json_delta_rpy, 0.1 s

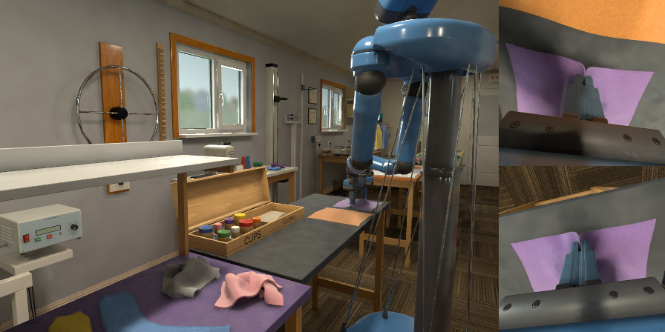R 411 -383 29, 0 0 -100, -98 -21 0, 2. L 370 -190 30, 0 -1 -100, 98 21 0, 2. Base. Camera -564 1421 441, 73 -67 -12, -67 -74 -1

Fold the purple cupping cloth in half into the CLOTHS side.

{"right": {"position": {"x": -0.3, "y": -0.1, "z": 6.2}, "grip": 0.00}, "left": {"position": {"x": -0.1, "y": 0.2, "z": 5.9}, "grip": 0.00}}
